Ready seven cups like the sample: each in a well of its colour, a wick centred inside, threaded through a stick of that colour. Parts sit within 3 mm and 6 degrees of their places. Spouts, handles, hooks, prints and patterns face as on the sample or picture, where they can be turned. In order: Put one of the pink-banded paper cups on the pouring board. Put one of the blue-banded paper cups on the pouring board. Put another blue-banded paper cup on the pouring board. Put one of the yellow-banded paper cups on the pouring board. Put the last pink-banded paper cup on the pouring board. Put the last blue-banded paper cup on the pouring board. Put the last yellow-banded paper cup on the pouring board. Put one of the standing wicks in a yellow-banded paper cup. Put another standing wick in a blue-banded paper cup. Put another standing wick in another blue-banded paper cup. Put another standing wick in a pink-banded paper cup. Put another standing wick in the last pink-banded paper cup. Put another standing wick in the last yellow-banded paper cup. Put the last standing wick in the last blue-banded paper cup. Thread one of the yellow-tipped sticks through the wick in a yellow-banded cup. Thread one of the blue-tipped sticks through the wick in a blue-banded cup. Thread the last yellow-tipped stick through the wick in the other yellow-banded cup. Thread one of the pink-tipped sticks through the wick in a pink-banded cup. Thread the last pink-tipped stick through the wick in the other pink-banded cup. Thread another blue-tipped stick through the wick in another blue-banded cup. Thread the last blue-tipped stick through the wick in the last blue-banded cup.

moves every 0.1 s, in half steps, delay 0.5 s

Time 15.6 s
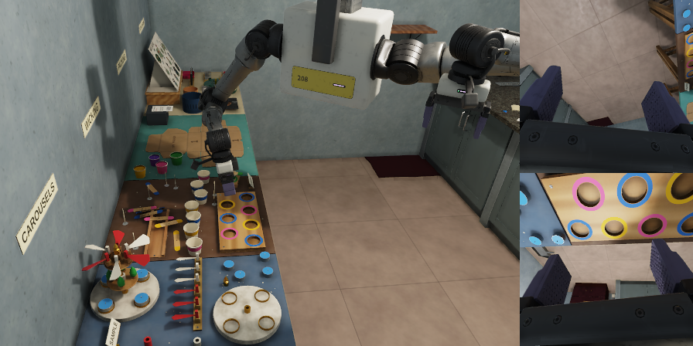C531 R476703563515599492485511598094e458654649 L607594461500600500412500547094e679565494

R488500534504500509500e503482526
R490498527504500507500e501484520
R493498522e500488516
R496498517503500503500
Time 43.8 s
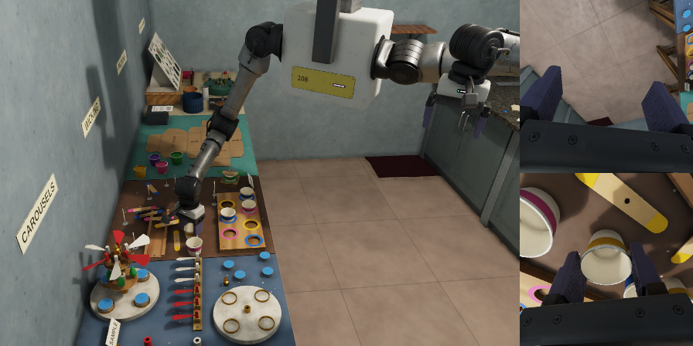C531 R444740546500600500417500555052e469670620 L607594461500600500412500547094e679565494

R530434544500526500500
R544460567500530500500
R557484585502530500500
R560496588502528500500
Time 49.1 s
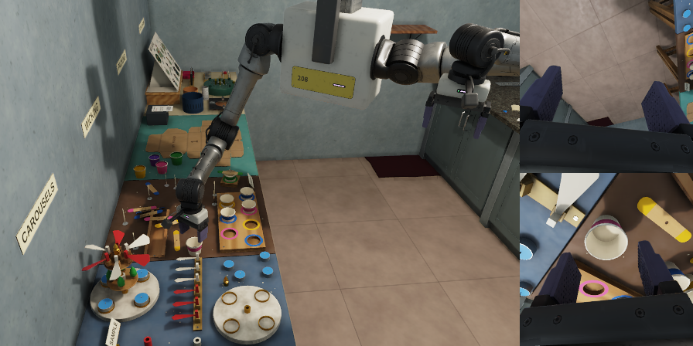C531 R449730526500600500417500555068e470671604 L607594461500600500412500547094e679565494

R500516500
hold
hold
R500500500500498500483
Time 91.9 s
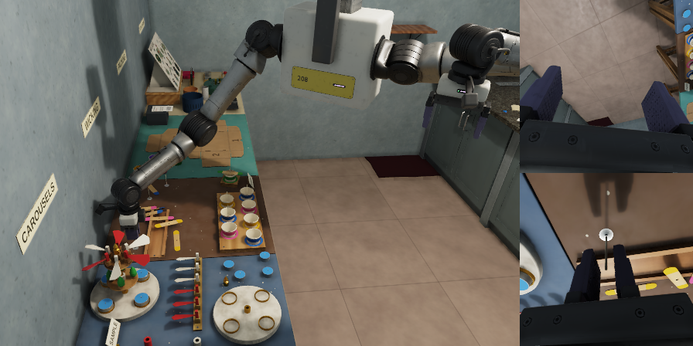C531 R397734530500600500488500599006e450655582 L607594461500600500412500547094e679565494

R500482500
R502462501
R516438504
R537426509
R566432514
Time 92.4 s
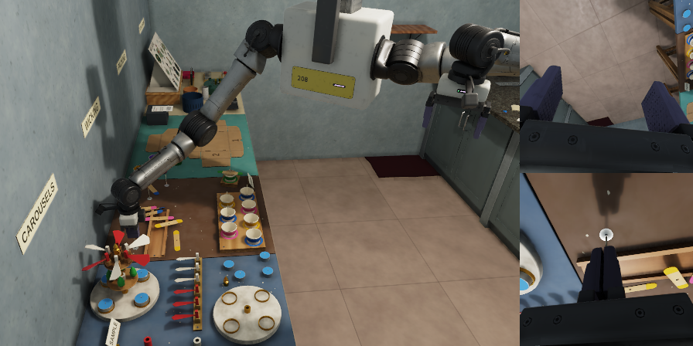C531 R397734530500600500488500599001e450655582 L607594461500600500412500547094e679565494

R587452519e535534572
R602476520e541534566
R606490520
R609500522
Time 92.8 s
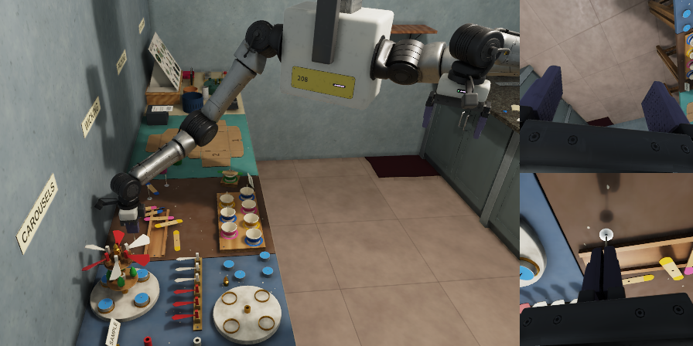C531 R399725530500600500488500599001e452659591 L607594461500600500412500547094e679565494

R609502522
R607502522
R604502521
R604502521
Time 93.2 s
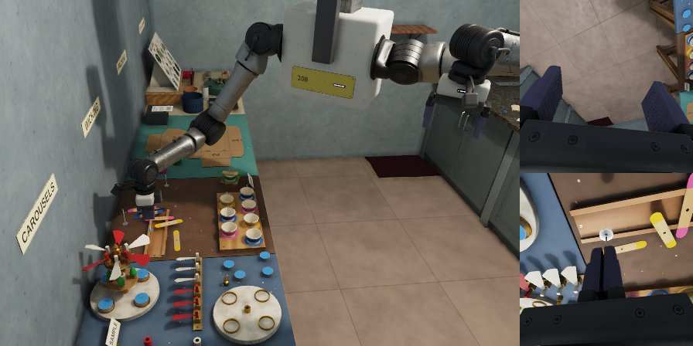C531 R417716534500600500488500599001e460666605 L607594461500600500412500547094e679565494

R606502520
R607502522
R604502521
R602506521
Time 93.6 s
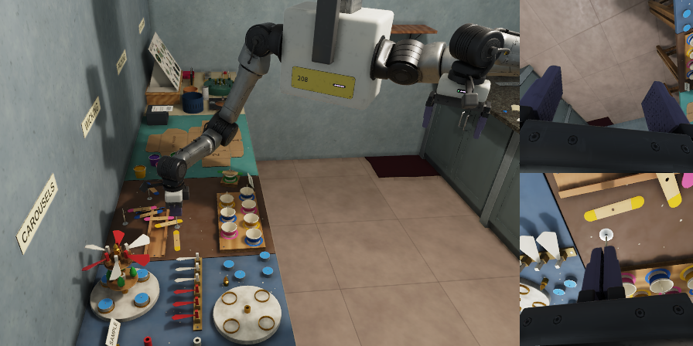C531 R442716539500600500488500599001e472672615 L607594461500600500412500547094e679565494

R596512519
R567524514
R535530508
R509520502
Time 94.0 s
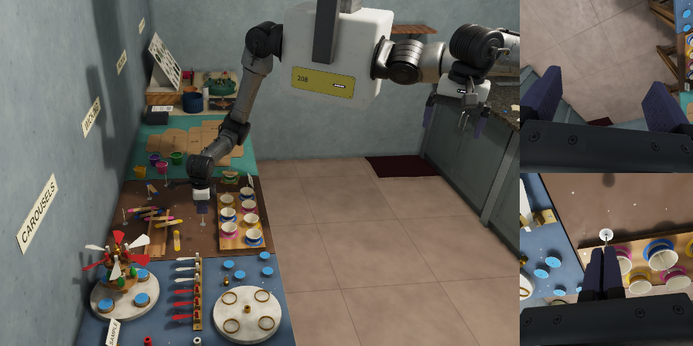C531 R461716543500600500489500599001e485675622 L607594461500600500412500547094e679565494

hold
hold
hold
R500500500
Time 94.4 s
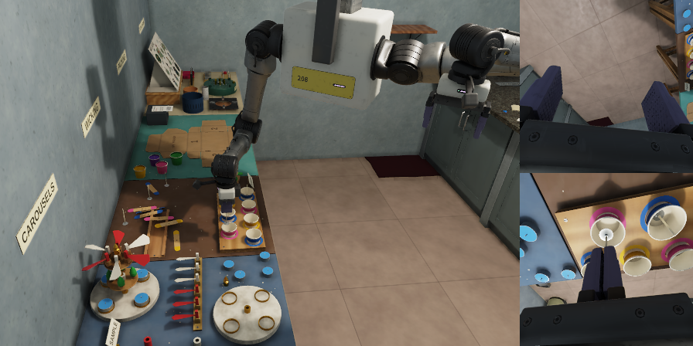C531 R478719546500600500488500599001e494676627 L607594461500600500412500547094e679565494

hold
R500508500
R500522500
R500534500
R500542500e498498499
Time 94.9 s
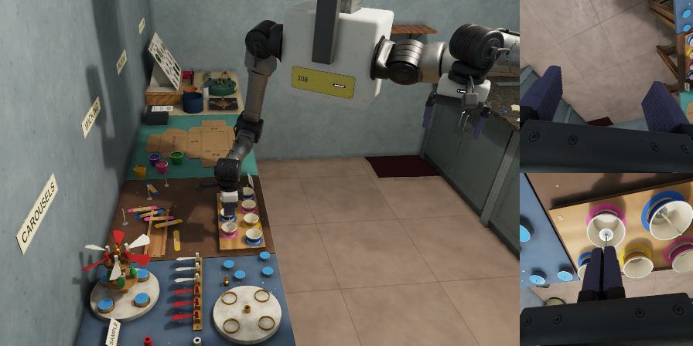C531 R478721546500600500488500599001e494676627 L607594461500600500412500547094e679565494

R500538500e497498497
R500528500e500500498
R502516500500500500518
R500508500
hold
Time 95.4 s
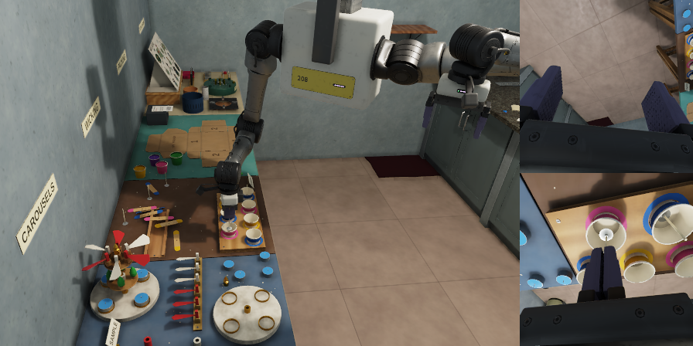C531 R478726546500600500488500599001e495676626 L607594461500600500412500547094e679565494

hold
hold
hold
hold
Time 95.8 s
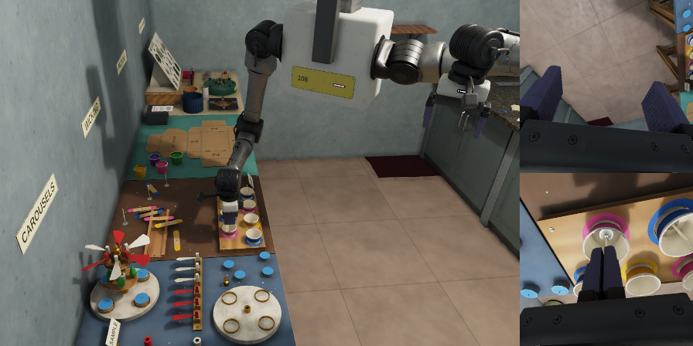C531 R479731546500600500488500599001e495676626 L607594461500600500412500547094e679565494

hold
hold
hold
R500480500
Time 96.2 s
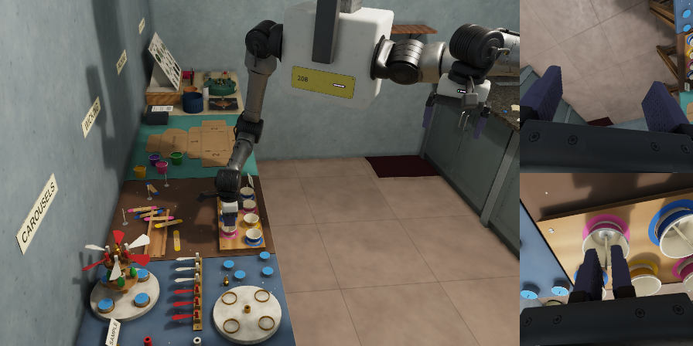C531 R478732546500600500488500599019e494676626 L607594461500600500412500547094e679565494

R495462503
R469456522
R437464543
R415476557
R410488560
R409496562
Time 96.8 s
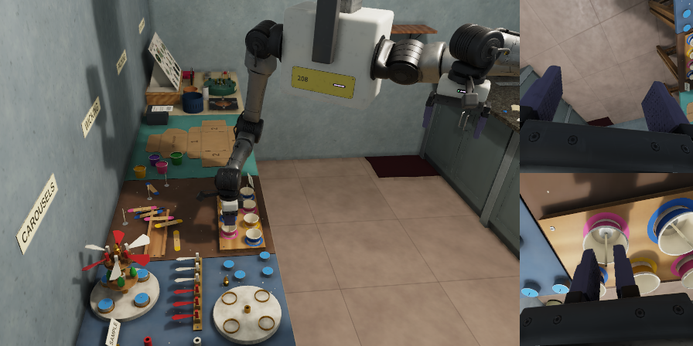C531 R478728546500600500488500599019e494675626 L607594461500600500412500547094e679565494

R409500562e450472546
R409500562
R407500563
R409500562
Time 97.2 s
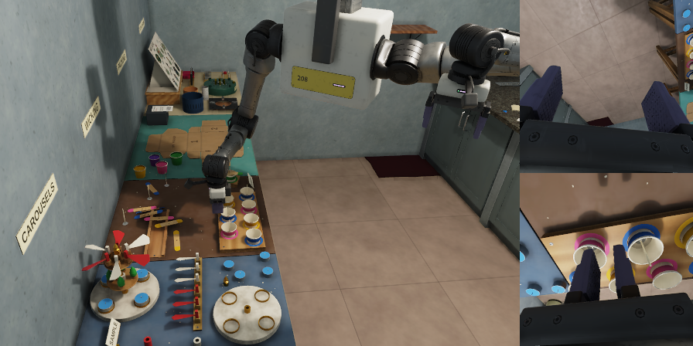C531 R463722557500600500488500599019e486672635 L607594461500600500412500547094e679565494

R408500560
R409500562
R407500563
R409500562
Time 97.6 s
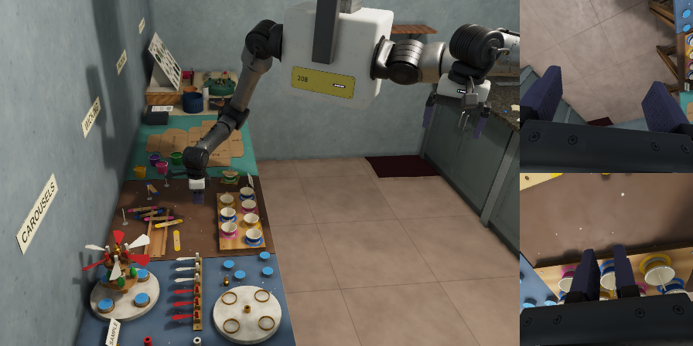C531 R444722570500600500488500599019e476666644 L607594461500600500412500547094e679565494

R409500562
R409500562
R409502562
R410506560
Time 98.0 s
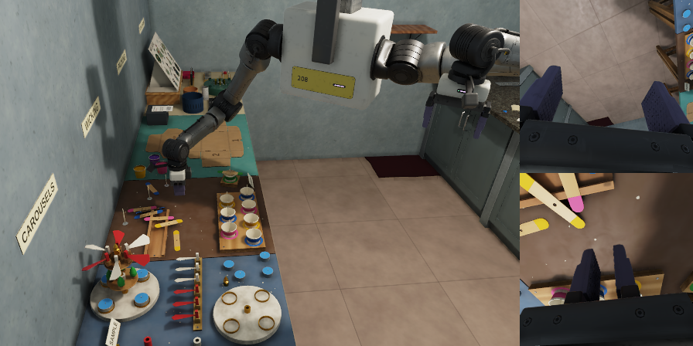C531 R424722583500600500488500599019e468660650 L607594461500600500412500547094e679565494

R417512556
R441520538
R468526520
R491522506
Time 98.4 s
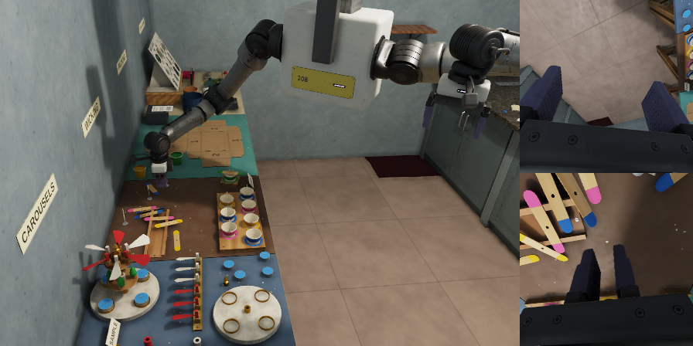C531 R405722596501600500488500599019e461654652 L607594461500600500412500547094e679565494

hold
hold
R500500500
R500502500
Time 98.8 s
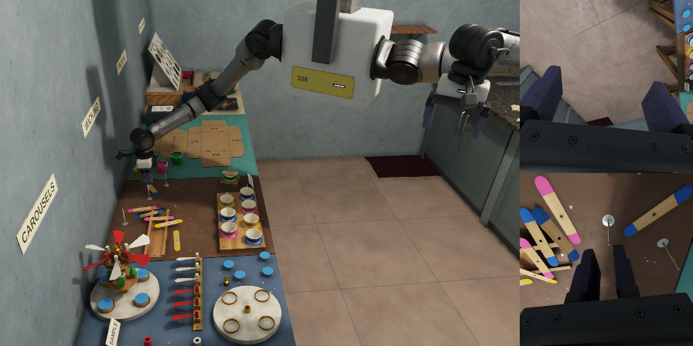C531 R392726604501600500488500599019e455652649 L607594461500600500412500547094e679565494

R500514500
R500526500
R502534500
R502530500
R500518500
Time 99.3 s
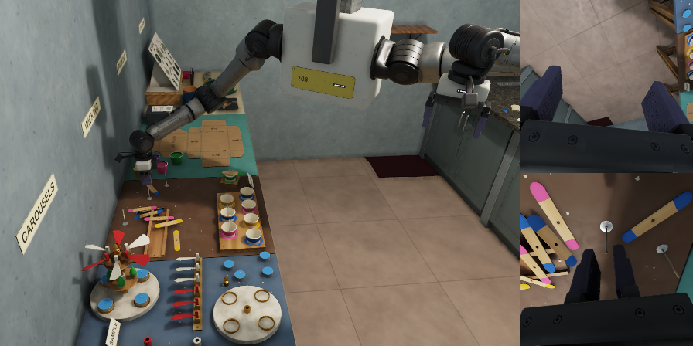C531 R392727605500600500488500599019e455652648 L607594461500600500412500547094e679565494

hold
hold
R500500500500500500481
hold
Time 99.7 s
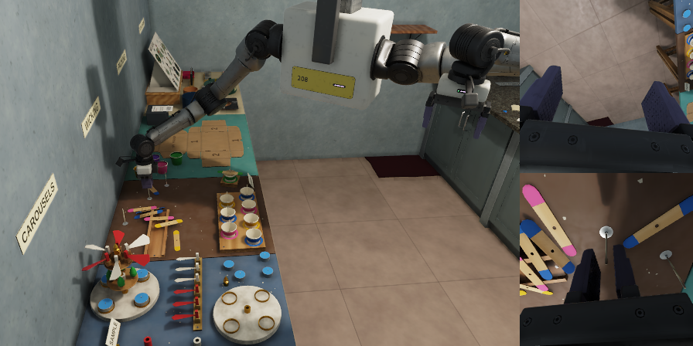C531 R392733605500600500488500599019e455654645 L607594461500600500412500547094e679565494

R500500500
hold
hold
hold
hold
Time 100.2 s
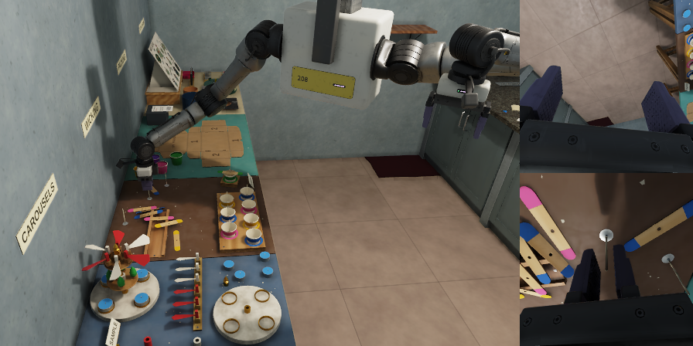C531 R392734605500600500488500599019e455655644 L607594461500600500412500547094e679565494

hold
R500480500
R502456500
R512428497
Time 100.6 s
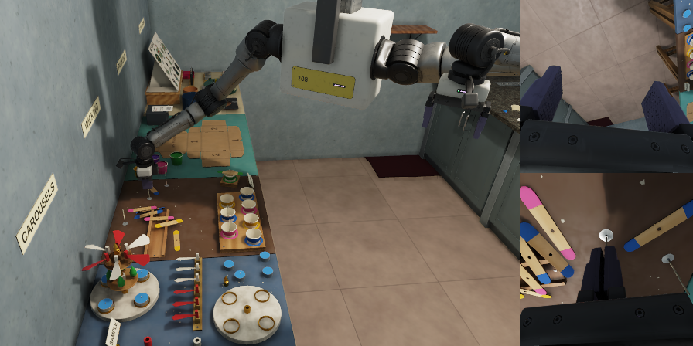C531 R392734605500600500488500599001e455655644 L607594461500600500412500547094e679565494

R528412495
R555416488
R579432484
R598460479
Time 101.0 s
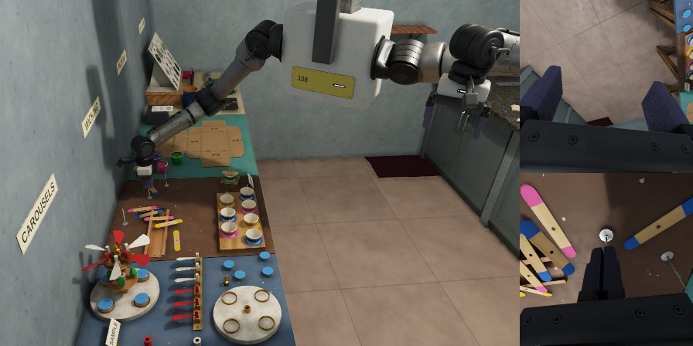C531 R392730604500600500488500599001e455653647 L607594461500600500412500547094e679565494

R606480477
R610494476
R611500476
R611502476
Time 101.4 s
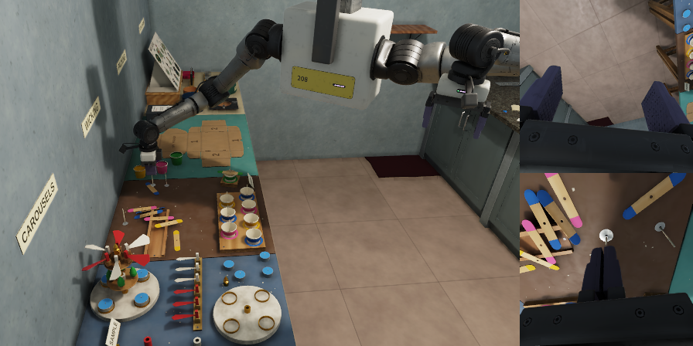C531 R402713602500600500488500599001e460649658 L607594461500600500412500547094e679565494

R611500474
R610500476
R610500476
R610502476e552514503
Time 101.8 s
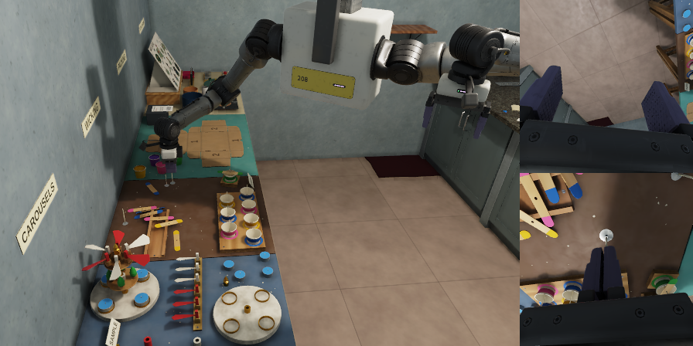C531 R425711598500600500488500599001e471651664 L607594461500600500412500547094e679565494

R611502476e554514501
R610500476e557514498
R610500476
R610504476
